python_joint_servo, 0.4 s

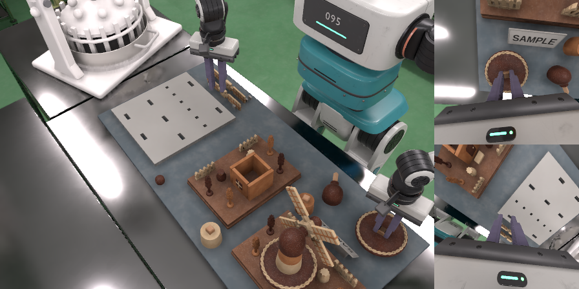R joints 107 52 -99 120 -78 89 39, 380 -199 181, -1 1 -100, 48 -88 -1, 23. L joints 92 88 -107 125 -99 78 -131, 322 387 54, 0 0 -100, 20 -98 0, 17. Torso joints 360. Base. Camera 910 545 997, -36 -53 -77, -78 62 -6
right.servo_j([1.866, 0.899, -1.722, 2.102, -1.365, 1.545, 0.685])
right.gripper.move(0.023)
left.servo_j([1.603, 1.539, -1.865, 2.187, -1.726, 1.359, -2.281])
left.gripper.move(0.017)
torso.move(0.360)
base.move(0.000, 0.000, 0.000)

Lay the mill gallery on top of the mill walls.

right.servo_j([1.866, 0.900, -1.722, 2.102, -1.365, 1.545, 0.684])
left.servo_j([1.686, 1.385, -1.741, 2.213, -1.590, 1.515, -2.167])
left.gripper.move(0.012)
